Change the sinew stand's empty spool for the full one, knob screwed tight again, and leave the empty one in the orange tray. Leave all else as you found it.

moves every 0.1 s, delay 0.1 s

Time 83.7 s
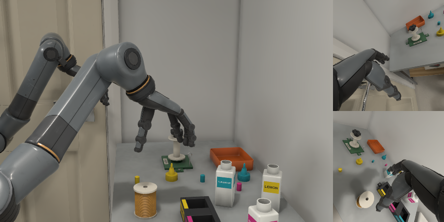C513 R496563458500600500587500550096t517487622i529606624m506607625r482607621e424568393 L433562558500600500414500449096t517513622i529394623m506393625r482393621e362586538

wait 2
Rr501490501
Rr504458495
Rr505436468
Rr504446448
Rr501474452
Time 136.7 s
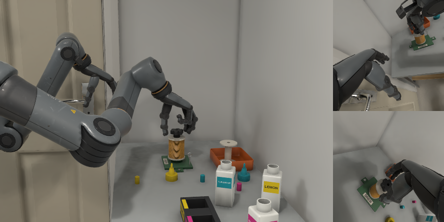C513 R508579539500600500591499541058t517508624i527582625m506582625r487540567e459559446 L444562564500600500414500449096t517513622i529394623m506393625r482393621e372586544

R499499502r500500501
Rr500500502
R500500500500498500500t500502500i500496500m500496500 L500500500
R499500499500489500500t500504500i500495500m500495500
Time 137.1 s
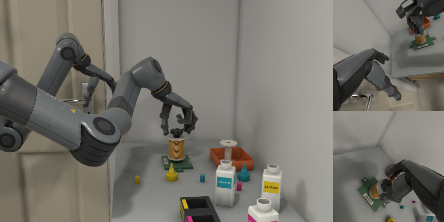C513 R507579539500600500591500541057t517510624i527584625m506584625r487540567e459559446 L444562565500600500414500449096t517513622i529394623m506393625r482393621e372586544

R499500499500479500500t500505500m500495500
R500500500500474501500i500499500m500499500e505492484
R501499500500475501500t500509499i500496499m500496499r500500498
R501499500500484500500t500500499i500499500m500499500r500500499
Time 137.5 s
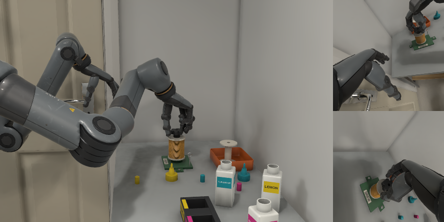C513 R507579539500600500575500567047t517515624i526579625m506579625r487540567e460557441 L444562565500600500414500449096t517513622i529394623m506393625r482393621e372586544

Rt500505500i500496500m500497500
Rt500497500i500501500m500501500r500500501
Rt500502500i500498500m500498500
Rt500504500i500495500m500495500
Ri500496500m500495500
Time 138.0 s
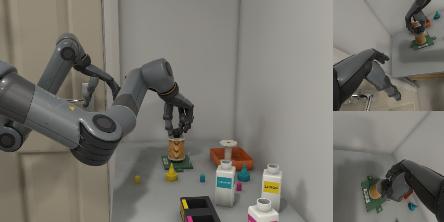C513 R507579539500600500568500573042t517517623i526576624m506577624r487540566e461556440 L444562565500600500414500449096t517513622i529394623m506393625r482393621e372586544

Rt500504500i500495500m500495500
Rt500499500i500495500m500495500
Rt500498500m500500501
Rt500506499i500498499m500498499
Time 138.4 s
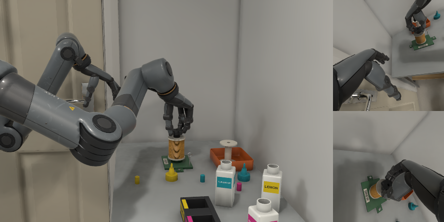C513 R507579539500600500568500573035t517519624i526571625m506571625r487540567e461556440 L444562565500600500414500449096t517513622i529394623m506393625r482393621e372586544

Rt501519496i500494498m500494497r500500498
Rt502524495i499492498m500491497r500500497
Rt502521495m500491497
R500500501500503500500t503522495i499490498m500489497r500500497
R500500501500516500500t503524493i499488497m500488496r500500497
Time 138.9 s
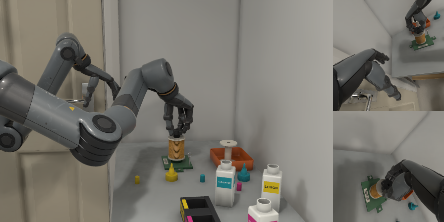C513 R507579539500600500568500573031t516522623i526570624m506571624r487540564e461556440 L444562565500600500414500449096t517513622i529394623m506393625r482393621e372586544

R500500500500530500500t504527492i499487497m500487496
R500500500500538500500t506529491i499486496m500486495r500500497
R500500499500540500500m500485495
R500500499499539500500t509529491r500500497
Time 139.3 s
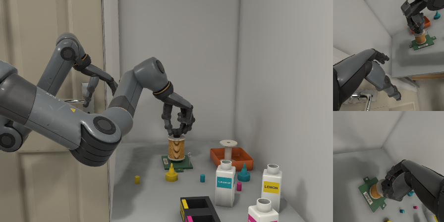C513 R507579540500600500590500544031t512523623i526569624m506571624r487540561e459558445 L444562565500600500414500449096t517513622i529394623m506393625r482393621e372586544

R500500499499537500500
R499500499499524500500t512529491i499488497r500501498
R499500502500509499500
Rt514528492i499488497m500489496
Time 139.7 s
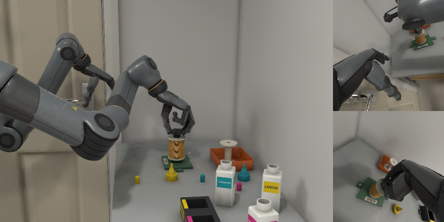C513 R507579539500600500600500497027t510524623i525568624m506568624r487540558e457559456 L444562565500600500414500449096t517513622i529394623m506393625r482393621e372586544

Rt515528491r500501499
Rt511522495i499491498m500491497
Rt504507499i500497499m500497499
Rt499499500i500501500m500501500r500499501
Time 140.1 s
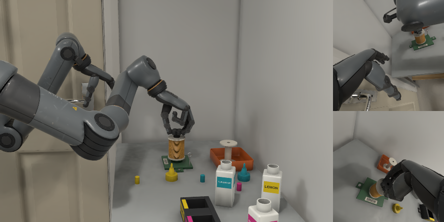C513 R507579539501600500600499496028t511524623i525568624m506568624r487542557e457559457 L444562565500600500414500449096t517513622i529394623m506393625r482393621e372586544

Rt500499500m500501500
Rt501498500i500502500m500501500
R500500501t501498500i500503500m500502500
Rt503494500i501507500m500506500r500500501
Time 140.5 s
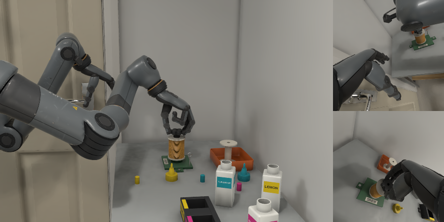C513 R507579539500600500600500495031t508522623i526569624m506570624r487541558e457559457 L444562565500600500414500449096t517513622i529394623m506393625r482393621e372586544

Rt506493500i501509500m500508500r500499505
Rt508494501i501506501m500508500r500499506
Rt505499501i500502501m500502500r500499506
R500497499r500500504
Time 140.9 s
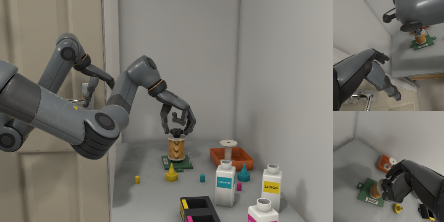C513 R507579539500600500600500495046t514515623i526578624m506578624r487540562e457559457 L444562565500600500414500449096t517513622i529394623m506393625r482393621e372586544

R500485499r500500503
R500470500e508487504
R498459498e510482505
R496454496
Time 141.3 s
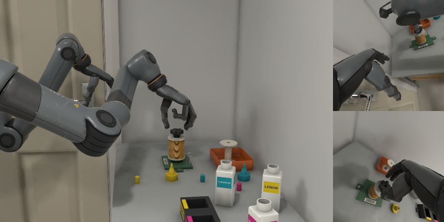C513 R507573539500600500600500495045t516516624i526577625m506577624r487540566e458556458 L444562565500600500414500449096t517513622i529394623m506393625r482393621e372586544

R496459495500500501500
R496470496
R498484498
hold
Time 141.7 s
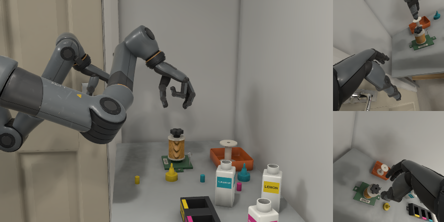C513 R506556537500600500600500495045t516516624i526577625m506577624r487540566e461550460 L444562565500600500414500449096t517513622i529394623m506393625r482393621e372586544

hold
hold
hold
hold
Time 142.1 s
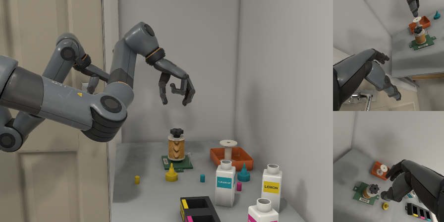C513 R506555537500600500600500495045t516516624i526577625m506577624r487540566e461550460 L444562565500600500414500449096t517513622i529394623m506393625r482393621e372586544

hold
hold
hold
hold
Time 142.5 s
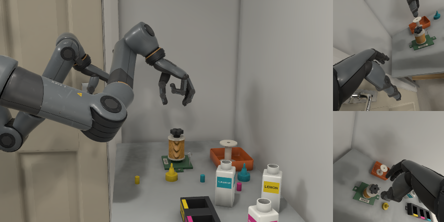C513 R506555537500600500600500495045t516516624i526577625m506577624r487540566e461550460 L444562565500600500414500449096t517513622i529394623m506393625r482393621e372586544

hold
hold
hold
hold
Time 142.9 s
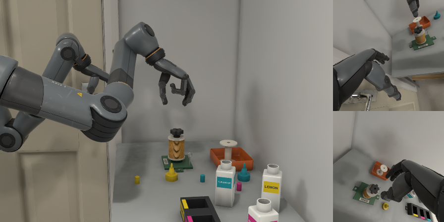C513 R506555537500600500600500495045t516516624i526577625m506577624r487540566e461550460 L444562565500600500414500449096t517513622i529394623m506393625r482393621e372586544

done
